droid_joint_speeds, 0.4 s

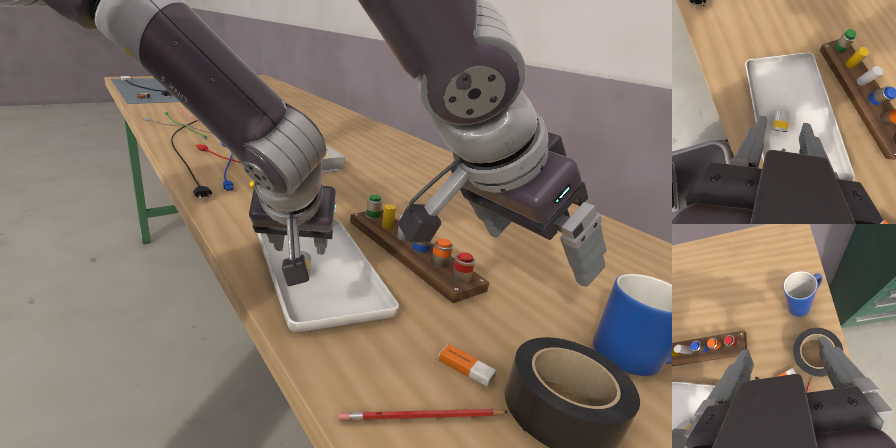R joints -2 48 14 71 33 6 -38, 701 -148 170, 65 9 -75, 15 -99 1, 94. L joints -30 38 70 23 133 -62 -58, 529 86 72, 28 57 -77, 90 -44 1, 48. Torso joints 779. Camera 358 -425 369, 36 82 -45, 93 -37 7

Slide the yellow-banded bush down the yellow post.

[0.00, 0.00, 0.00, 0.00, 0.00, 0.00, 0.00, 0.00, 0.04, 0.30, -0.07, -0.08, -0.11, 0.13, 0.10, 0.49, 0.000]
